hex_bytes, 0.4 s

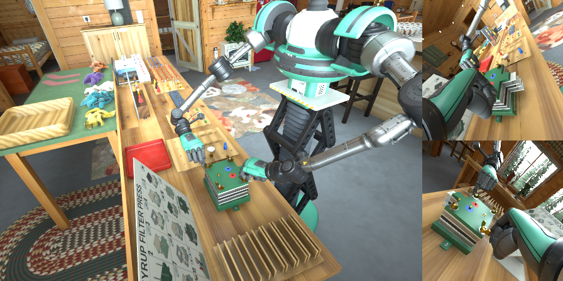R -70 605 685, 18 94 -29, 49 -34 -80, 0, tips 21 44 80, 17 49 124, 6 43 75, -10 40 66, -22 39 60. L 109 607 601, -24 94 24, 65 34 -68, 0, tips 21 -44 80, 16 -54 126, 7 -44 74, -10 -40 66, -22 -38 60. Base. Camera 719, -3 58 81, 100 5 0

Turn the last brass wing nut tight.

94B80E808800800800FFF80080080080E7D17EF8008008008008008008008008006BA7A5823800800800FFF80080080080B8367EF800800800800800800800800800800800800
